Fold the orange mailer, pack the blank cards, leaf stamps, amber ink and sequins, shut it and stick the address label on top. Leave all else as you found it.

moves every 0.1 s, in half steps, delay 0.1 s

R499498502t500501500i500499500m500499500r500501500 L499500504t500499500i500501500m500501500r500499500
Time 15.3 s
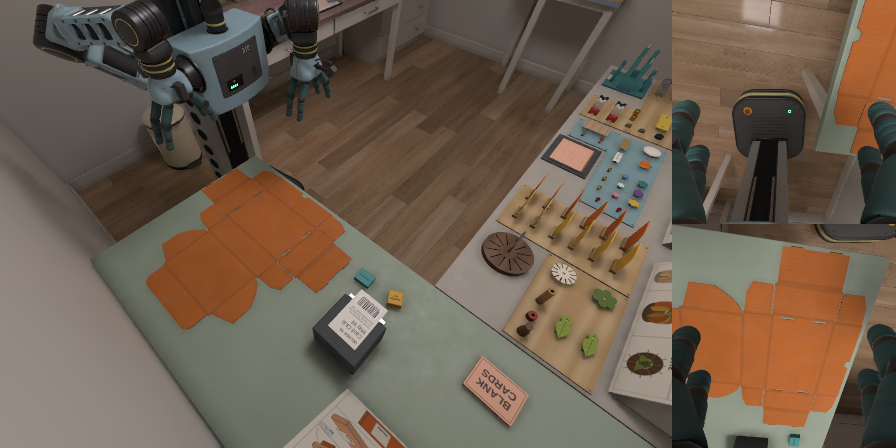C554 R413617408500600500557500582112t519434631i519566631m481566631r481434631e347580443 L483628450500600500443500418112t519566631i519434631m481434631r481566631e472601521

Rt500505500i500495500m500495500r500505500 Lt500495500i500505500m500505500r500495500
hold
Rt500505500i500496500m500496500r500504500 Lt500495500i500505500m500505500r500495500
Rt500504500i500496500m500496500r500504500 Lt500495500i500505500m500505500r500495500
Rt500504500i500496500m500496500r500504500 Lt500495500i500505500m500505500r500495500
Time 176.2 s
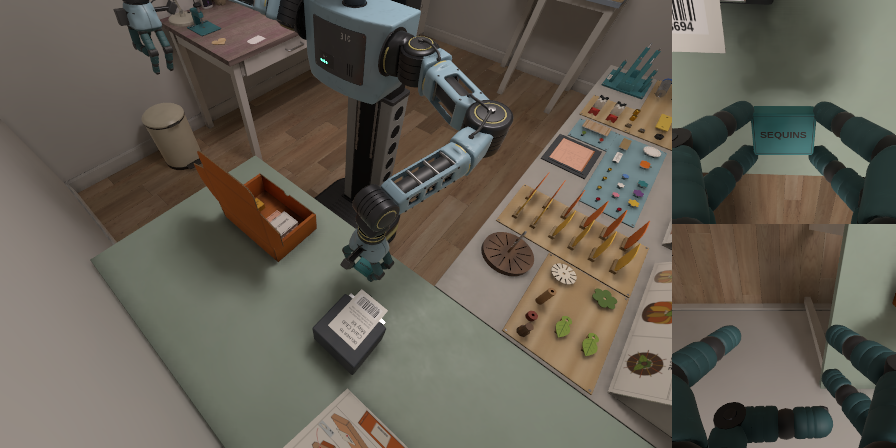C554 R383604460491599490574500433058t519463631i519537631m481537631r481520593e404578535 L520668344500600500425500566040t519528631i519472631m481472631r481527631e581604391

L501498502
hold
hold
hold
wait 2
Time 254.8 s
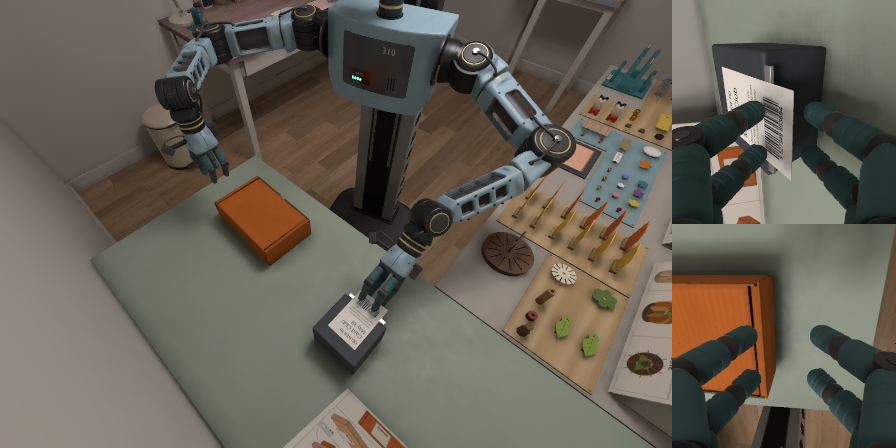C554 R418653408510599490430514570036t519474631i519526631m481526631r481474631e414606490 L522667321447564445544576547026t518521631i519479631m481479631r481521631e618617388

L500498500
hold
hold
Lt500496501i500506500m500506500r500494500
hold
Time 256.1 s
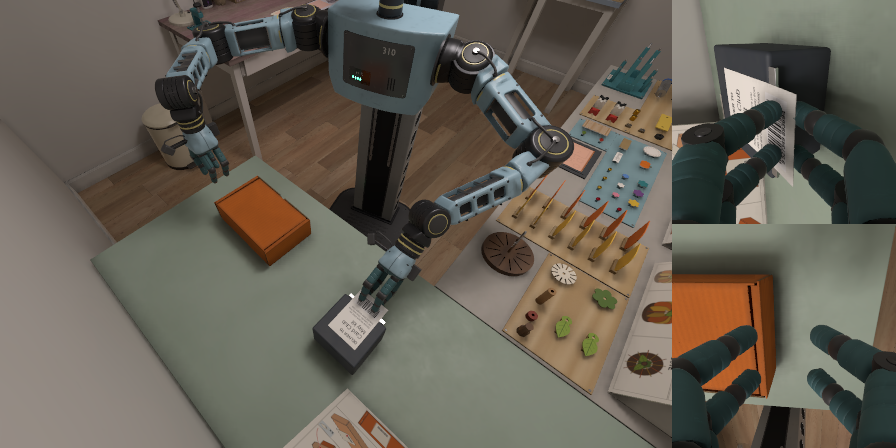C554 R419653408510599490430514570036t519474631i519526631m481526631r481474631e414606490 L521667320447564444544577547002t518509632i519491632m481491632r481509632e617618387

L500500500t500494496i500512493m500512493r500490494
L499492498t500492496i500516492m500516492r500488494
L498484499
L497476497t500494497i500514493
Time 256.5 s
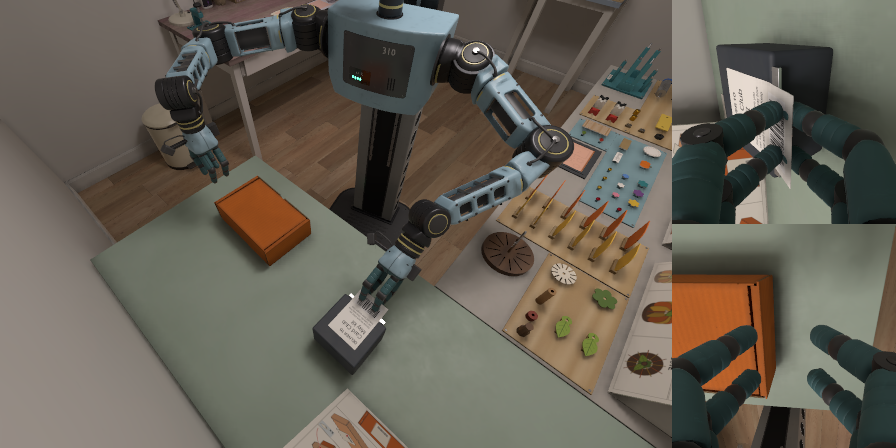C554 R418653408510599490430514570036t519474631i519526631m481526631r481474631e414606490 L521666320447564444544577547000t518507630i519492631m481492631r481507630e617617387

L497472497m500513494
L494464495i500513494
L494458495r500491496
L492452494
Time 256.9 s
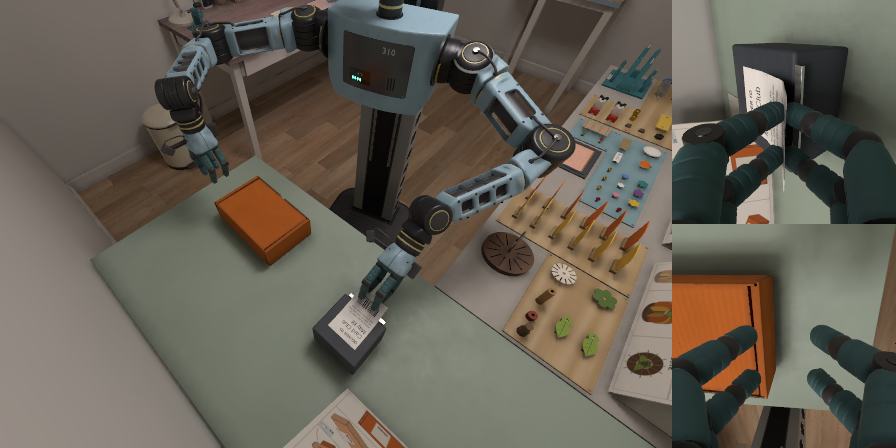C554 R418653408510599490430514570036t519474631i519526631m481526631r481474631e414606490 L520661319447564444544577547000t518506630i519494630m481494630r481506630e616616387

L491450492i500511495
L489444491
L490440488
L493430492
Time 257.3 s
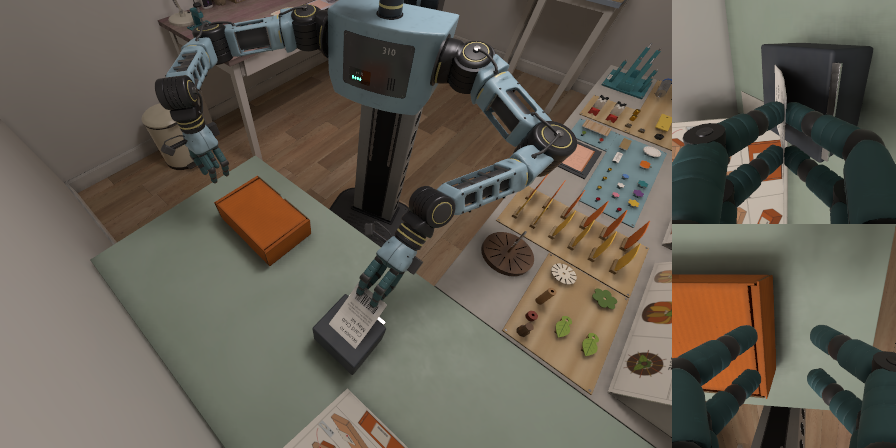C554 R419653408510599490430514570036t519474631i519526631m481526631r481474631e414606490 L518652317447564445544577547000t518506630i519494630m481494630r481506630e615613385

L497426497
L500444500
hold
hold
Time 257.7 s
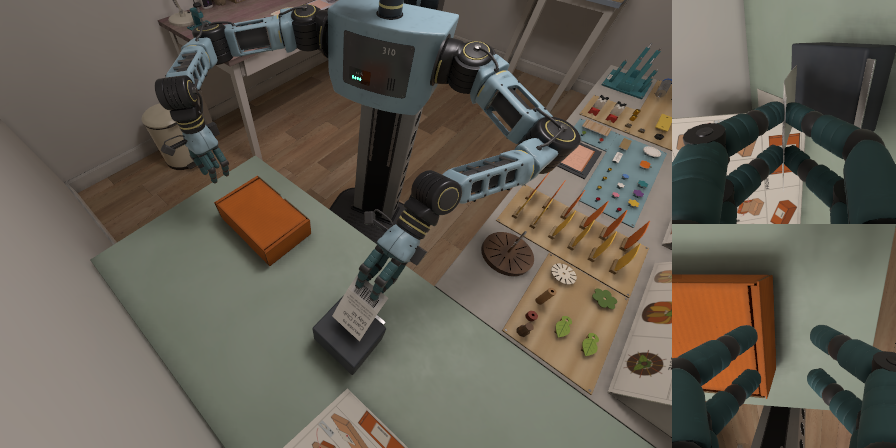C554 R419653408510599490430514570036t519474631i519526631m481526631r481474631e414606490 L518641316447564445544577547000t518506630i519494630m481494630r481506630e614610384

hold
hold
hold
R511502466498500509500t500506500i500495500m500495500r500505500 L469500538
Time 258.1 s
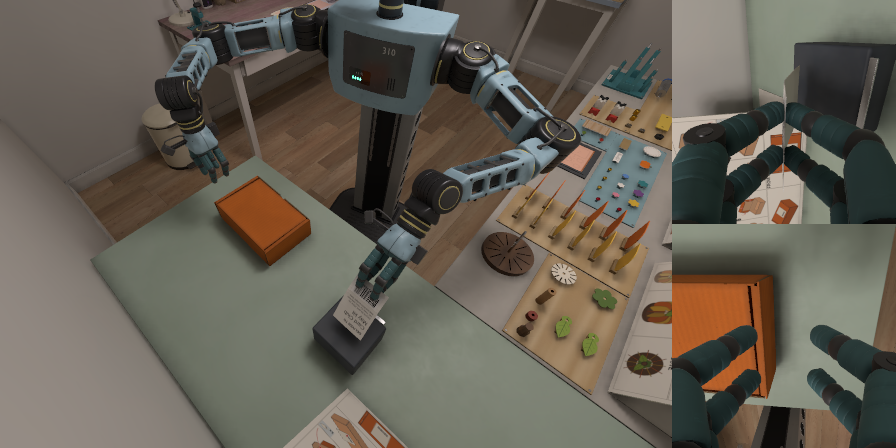C554 R418653408510599490430514570036t519474631i519526631m481526631r481474631e414606490 L518641316447564445544577547000t518506630i519494630m481494630r481506630e614610384

R517504437496502516500 L438502572
R517504439496502514500t500506500m500495500r500505500 L412504599500502500500
Rt500502500i500499500r500502500 L409504602
R504498493497500503500t500506498i500492498m500491498r500508498 L408502604
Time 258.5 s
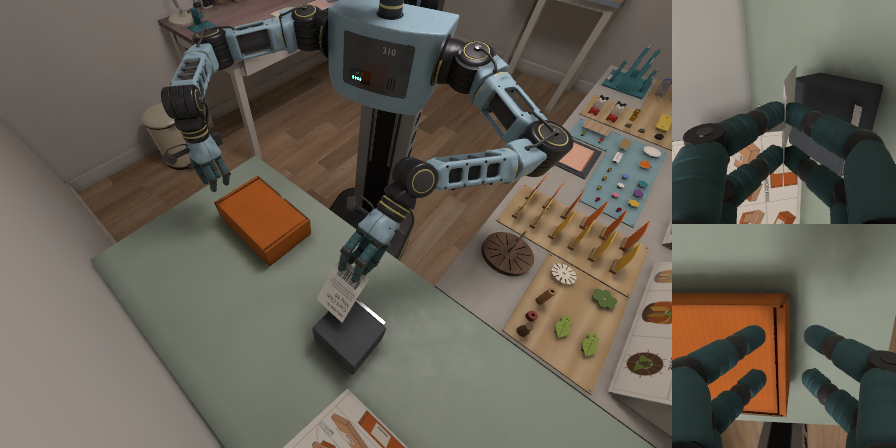C554 R421654399503599489430510571025t519480631i519521631m481521631r481479631e416607482 L507641328447564445544577547000t518506630i519494630m481494630r481506630e610611383

Rt500501500i500498500m500498500r500502500 L408500606500502500500
L408502606
Rt500498501i500501501 L409504604500502500500
L409504604
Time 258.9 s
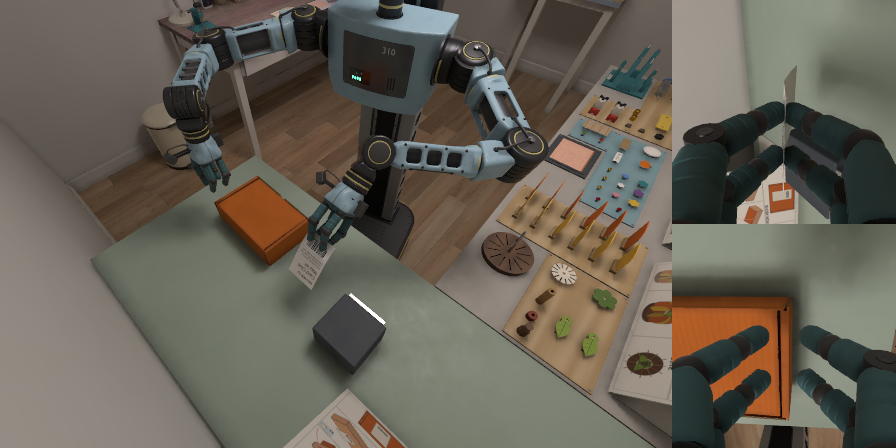C554 R421653399502599488430511571021t519482631i519519631m481518631r481482631e416607482 L490642346447564445545576547000t518506630i519494630m481494630r481506630e598613380

Rt500499500 L409502604500502500500
L409502604t500495499i500512494
L411502603
L411504603500502500500
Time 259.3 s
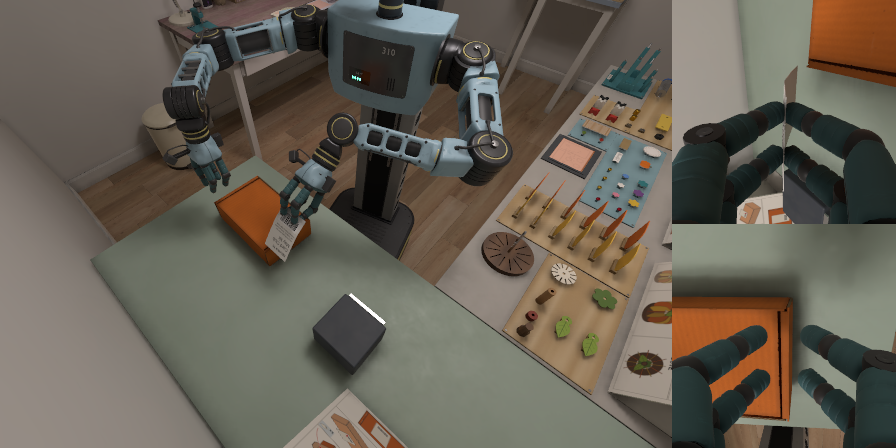C554 R421653399502599488430511571022t519481631i519519631m481518631r481481631e416607482 L474643364447565445545576546000t518506630i519494630m481494630r481506630e581615380

L411502603
L411504603501504502500e393508540
L416502598e398500544
L443502569e430494533
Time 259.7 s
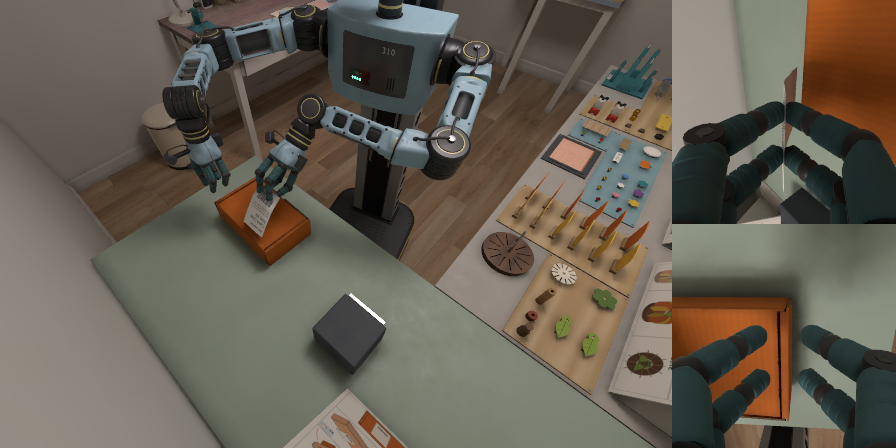C554 R420653399502599488430511571022t519481631i519519631m481518631r481481631e416607482 L458644382446565446546576546000t518506631i519494630m481494630r481506630e561616384

L475500535
hold
L504498501
hold
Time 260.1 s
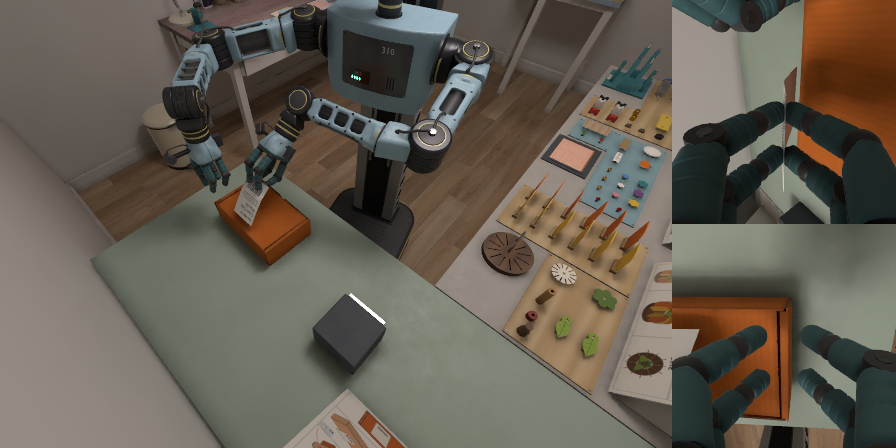C554 R421653399502599488430511571022t519481631i519519631m481518631r481481631e416607482 L452644389446564446546576546000t518506631i519494630m481494630r481506630e552615389

hold
hold
hold
R502498501
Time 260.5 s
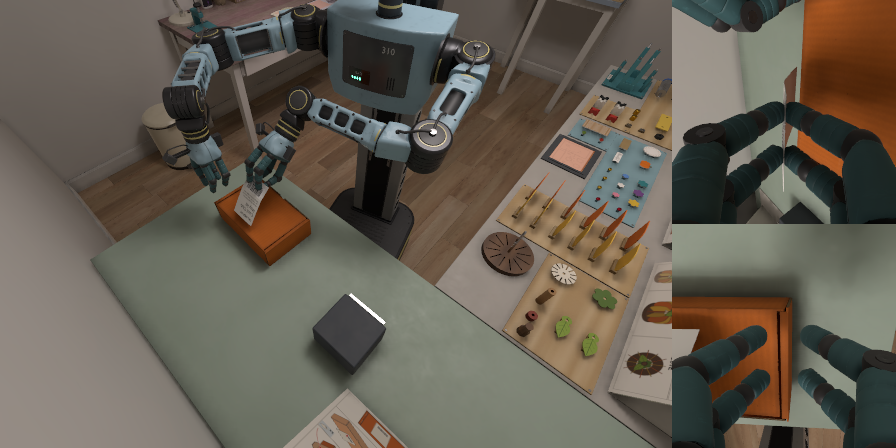C554 R420653399502599488430511571022t519481631i519519631m481518631r481481631e416607482 L452644389445564447546576545000t518506631i519494630m481494630r481506630e552615388

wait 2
L502518501
L502538506e500502500
L509546510e499494498
L515540516t500495497m500513493r500492496
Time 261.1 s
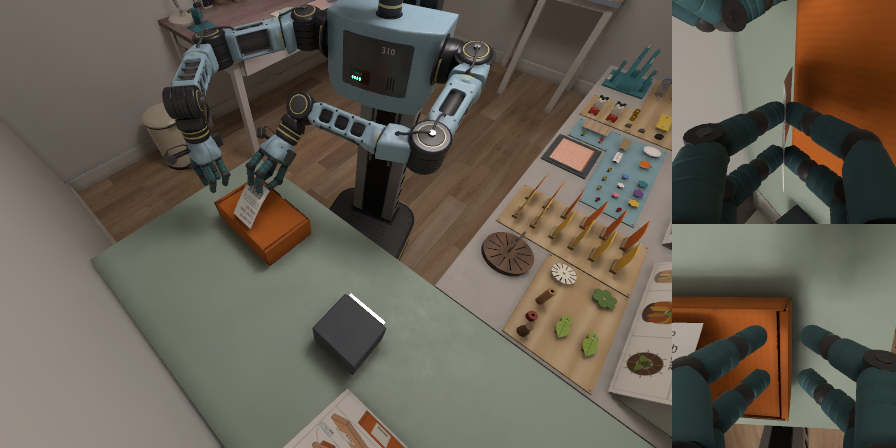C554 R420653399502599488430511571022t519481631i519519631m481518631r481481631e416607482 L452648389445564446546577545000t518506631i519494630m481494630r481506630e553615389

L522536519
R508500498501500502500 L523536520e506504498
R529506477502500506500 L520538519e503496497
R552512451503500510500e520498442 L517540516e500496500
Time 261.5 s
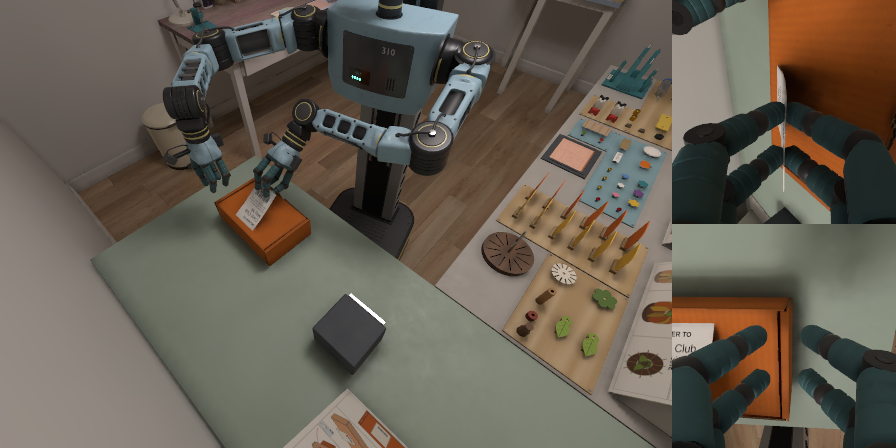C554 R421654398502599488430510571022t519481631i519519631m481518631r481481631e416607482 L455655392445564446545577545000t518507630i519494630m481494630r481506630e554615388

R570516432501500512500 L516542512
R574516426501500512500 L515538508e499506502
R577516428501500512500 L510526507e498500501
R572518433501500512500 L506512505
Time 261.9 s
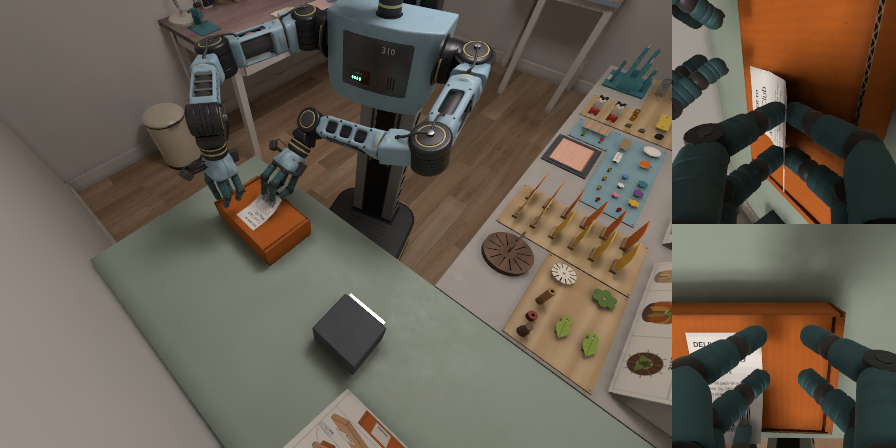C554 R432657387495599490430504571022t519481631i519519631m481518631r481481631e421607470 L457662394445564446545577545000t518507630i519495630m481494630r481506630e554616388

R554526451501500510500
R535534469
R517540487
R507538496
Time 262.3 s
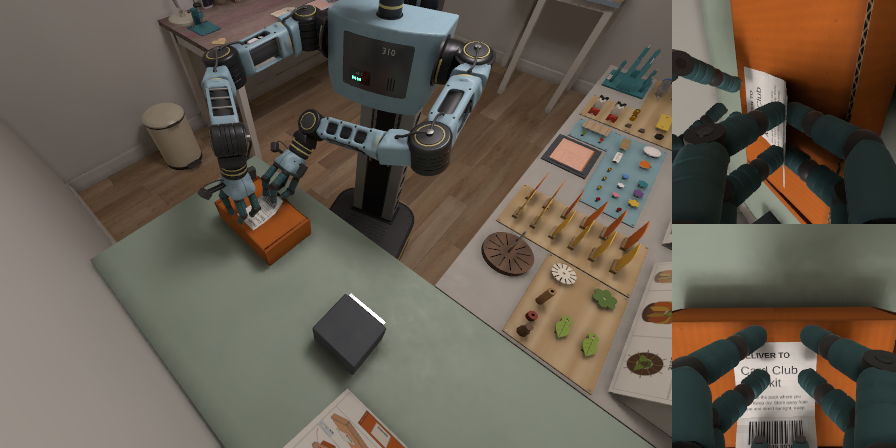C554 R440662378490599491430499571022t519481631i519519631m481518631r481481631e429608459 L457663395445564446545577545000t518507630i519495630m481494630r481506630e554615388

R502526501498500501500
hold
R501510502
R501510502
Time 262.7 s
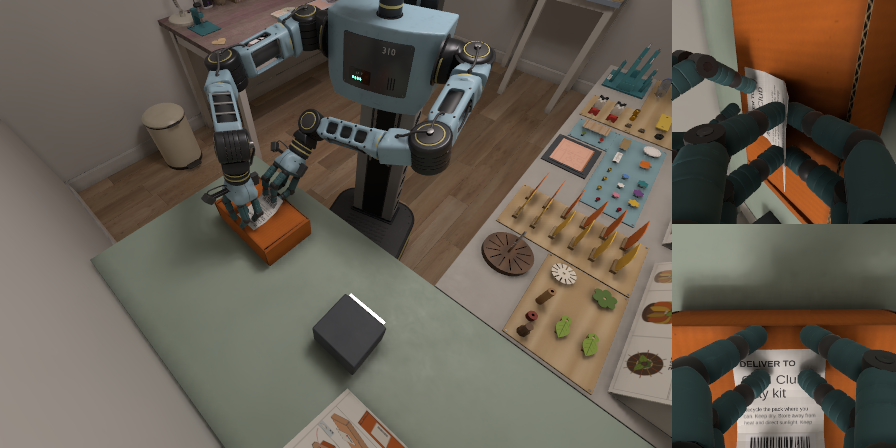C554 R441665378490599490429500571022t519481631i519519631m481518631r481481631e429610458 L458663395445564446545577545000t518507630i519495630m481494630r481506630e554615388

Rm500501501r500499501
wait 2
Rm500502501
L502500499
Rr500498501
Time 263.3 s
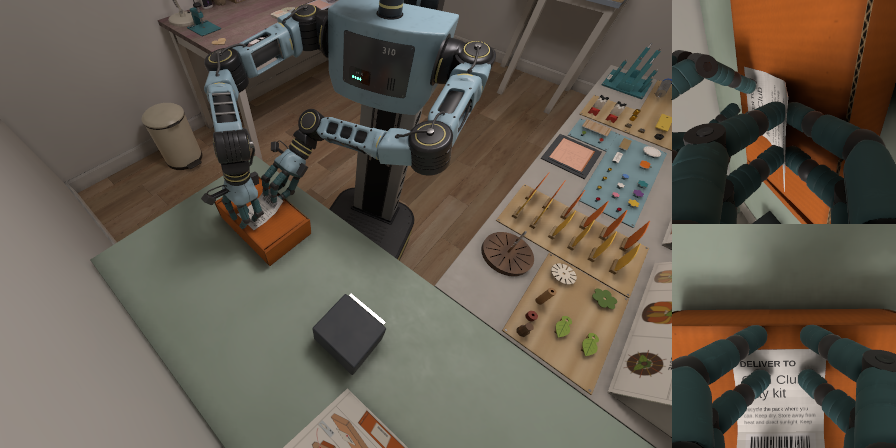C554 R441665378490599490429500571022t519481631i519519631m481518631r481482631e429610458 L458663395445564446545577545000t518506630i519495630m481494630r481506630e554615388

hold
hold
Lt500498499i500506497m500506497r500496498
Lt500501500i500501500m500499500r500499500
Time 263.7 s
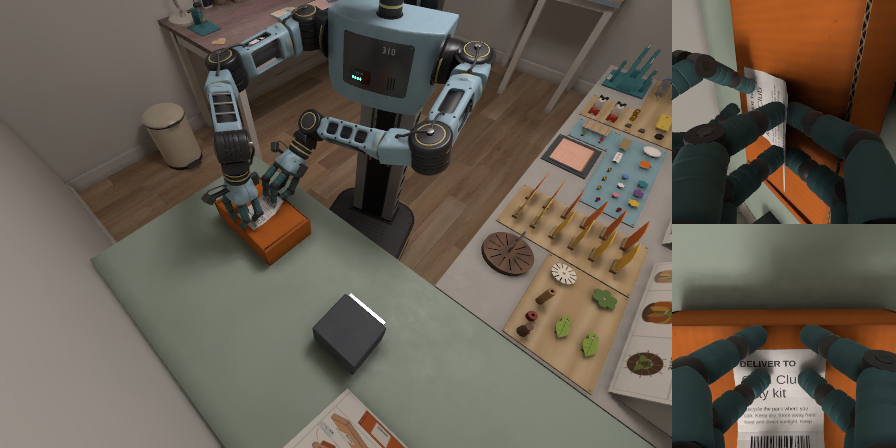C554 R441665378491599490429500571022t519481631i519519631m481518631r481482631e429610458 L458663395445564447545577545000t518507630i519494630m481494630r481506630e554615388

Rr500498502 Lt500502500i500498500m500498500r500502500
Rm500503502 Lt500504500i500495500m500496500r500504500
Rr500497502 Lt500507500i500491500m500492500r500508500
Lt500509501r500510501
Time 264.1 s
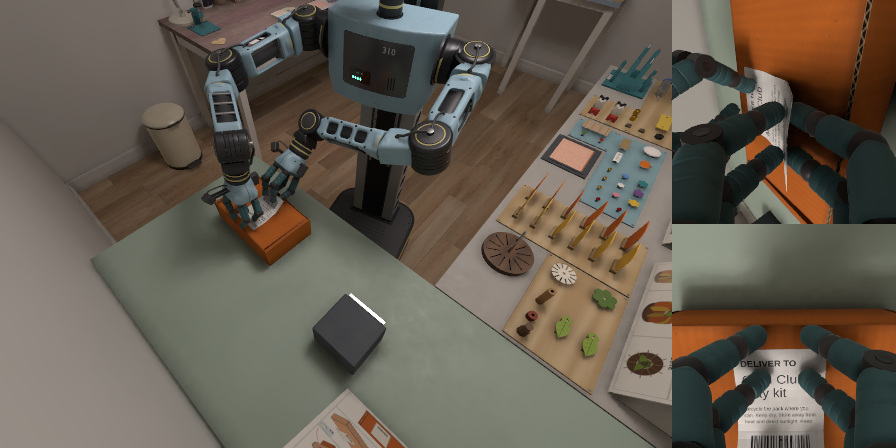C554 R441665378491599490429500571022t519481631i519519631m481519631r481482631e429610458 L458663395445564446545577545002t518510630i519492630m481491630r481509630e554615388

Lt500508501i500494501m500494501r500509501
Lt500506501r500508501
L507498504
Rr500496501 L517498514i500501500m500501500r500502500
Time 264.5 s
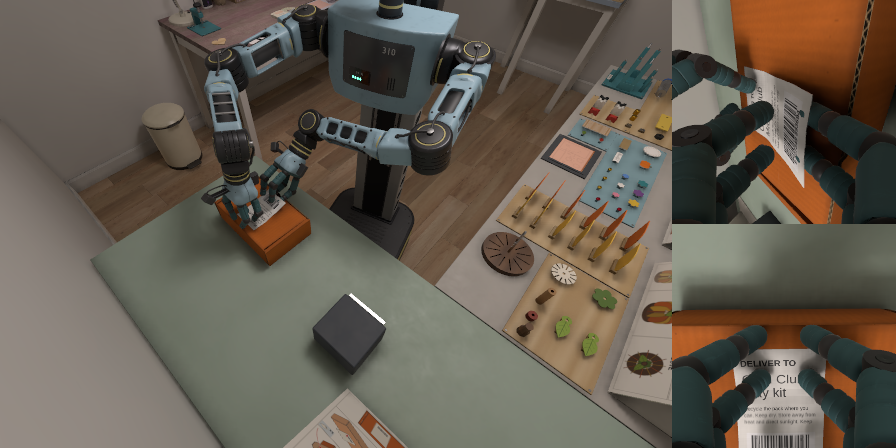C554 R441665378491599490429500571022t519481631i519519631m481518631r481482631e429610458 L458663395445564446545577545018t518519631i519485631m481485631r481518631e554615388

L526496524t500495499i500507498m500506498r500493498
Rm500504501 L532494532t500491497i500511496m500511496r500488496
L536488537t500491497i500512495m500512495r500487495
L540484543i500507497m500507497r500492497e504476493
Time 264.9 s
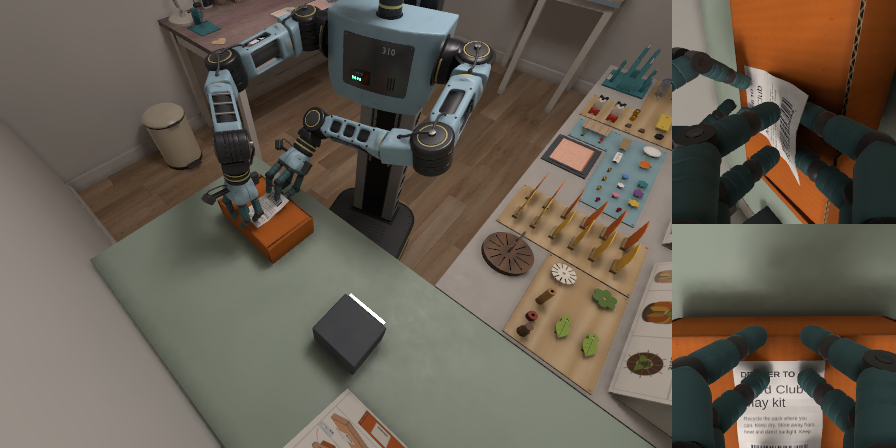C554 R441665378491599491429500571022t519481631i519519631m481518631r481481631e429610458 L461663397445564446545577545006t518513630i519492629m481491629r481511630e555615387

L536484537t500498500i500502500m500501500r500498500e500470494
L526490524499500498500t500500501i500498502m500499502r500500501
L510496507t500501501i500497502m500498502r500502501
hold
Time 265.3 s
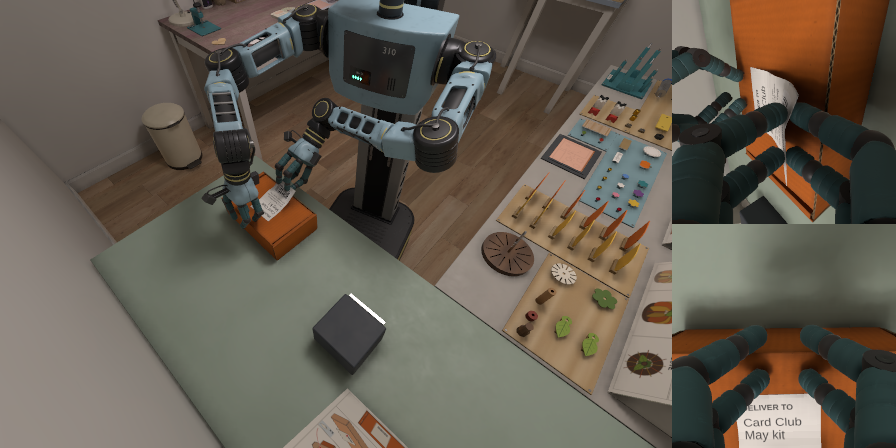C554 R441665378491599490430500571022t519481631i519519631m481519631r481481631e429610458 L466660403445564446545577545001t518511630i519494629m481493629r481509629e555611386

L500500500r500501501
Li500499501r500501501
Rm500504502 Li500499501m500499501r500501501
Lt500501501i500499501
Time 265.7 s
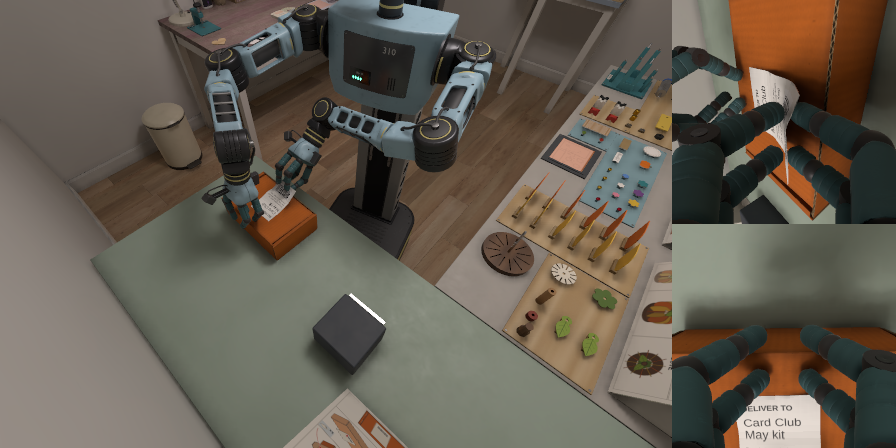C554 R441665378491599490429500571022t519481631i519519631m481519631r481481631e429610458 L466660403445564446546577545004t518512630i519492630m481492630r481510630e555611386

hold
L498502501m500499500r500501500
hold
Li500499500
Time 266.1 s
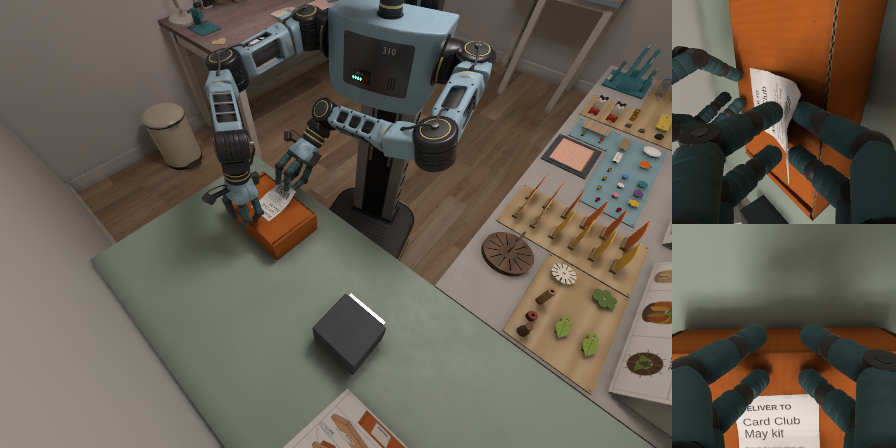C554 R441665378491599491430500571022t519481631i519519631m481519631r481481631e429610458 L466661403445564446546577545006t518513631i519491631m481491631r481511630e555611386

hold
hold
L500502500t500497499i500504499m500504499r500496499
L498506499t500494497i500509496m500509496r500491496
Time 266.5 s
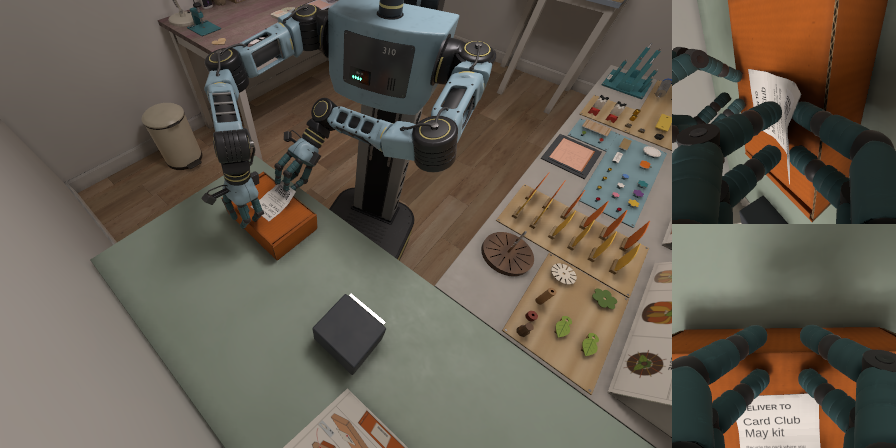C554 R441665378491599491430500571022t519481631i519519631m481519631r481481631e430610458 L466661403445564446546577545006t518513631i519491631m481490630r481511630e555611386

Lt500492497i500512495m500511495r500489496
Lm500509496r500491496
L500502500i500507497m500507497r500493497
L500500500t500498499i500505498m500505498r500495498
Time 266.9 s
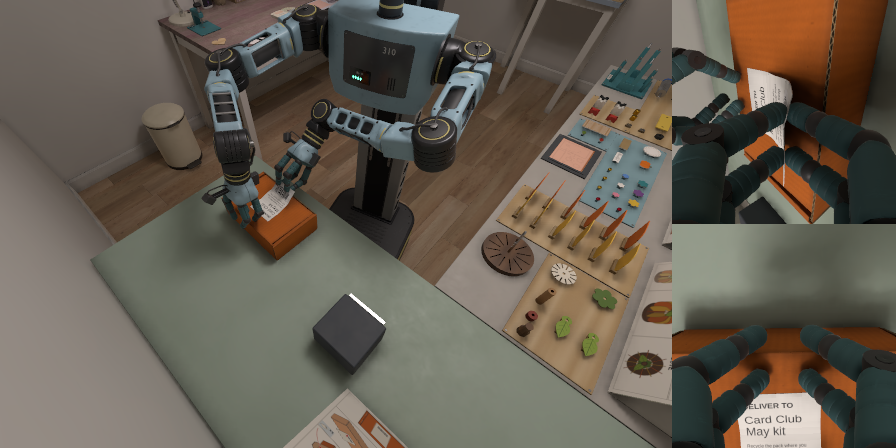C554 R441665378491599491430500571022t519481631i519519631m481519631r481481631e430610458 L466661403445564446546577545000t518509629i519495629m481494629r481507629e555612386

L499490498
Rm500505502 L497478497
L494468495
L492464494
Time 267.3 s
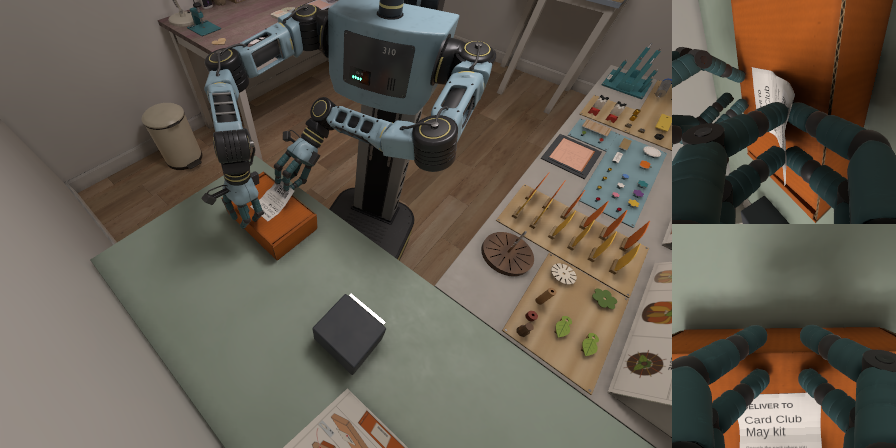C554 R441665378491599491430500571022t519481631i519519631m481519631r481481631e430610458 L465659402446564446546577545000t518509629i519495629m481494629r481508629e555611386

L491460492t500497499m500505498r500494498
L490456488500498500500
L488452487
L488454487
